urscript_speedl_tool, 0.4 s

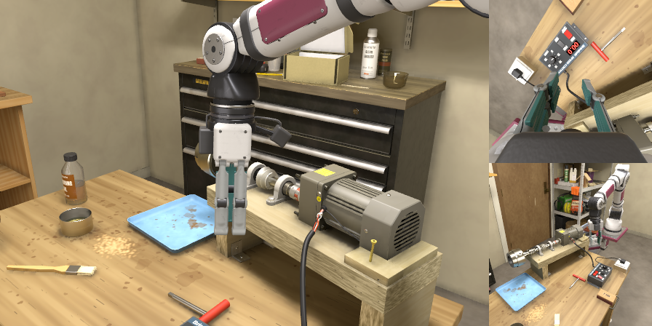R -22 326 615, -3 99 -12, -6 11 99, 40. Camera 599, 0 36 93, 100 0 0

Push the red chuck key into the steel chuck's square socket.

speedl(in_tool([0.064, 0.152, 0.153, 0.09, 0.08, 0.65]), a=5)
rq_move(169)
